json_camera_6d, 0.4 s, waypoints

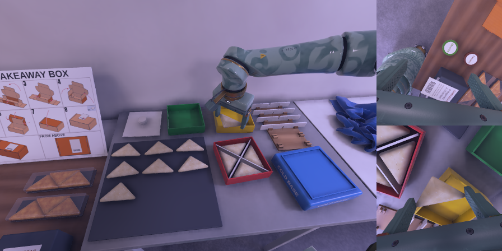R 143 -23 577, 14 58 80, -78 -44 45, 87. L -463 269 177, 1 70 71, -35 -66 66, 110. Base. Head -21 46. Camera 470, 0 -70 -71
{"right": {"position": [0.143, -0.023, 0.577], "rotation": [-0.611, 0.685, -0.397, -0.780, -0.436, 0.450], "gripper": 0.087}, "left": {"position": [-0.463, 0.269, 0.177], "rotation": [-0.938, 0.252, -0.240, -0.347, -0.664, 0.662], "gripper": 0.110}, "base": [0.000, 0.000, 0.000], "head": [-0.358, 0.795]}

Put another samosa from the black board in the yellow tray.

{"right": {"position": [0.169, -0.064, 0.624], "rotation": [-0.062, 0.841, -0.538, -0.998, -0.038, 0.055], "gripper": 0.084}, "left": {"position": [-0.463, 0.270, 0.177], "rotation": [-0.938, 0.252, -0.240, -0.347, -0.663, 0.663], "gripper": 0.110}, "base": [0.000, 0.000, 0.001], "head": [-0.355, 0.795]}
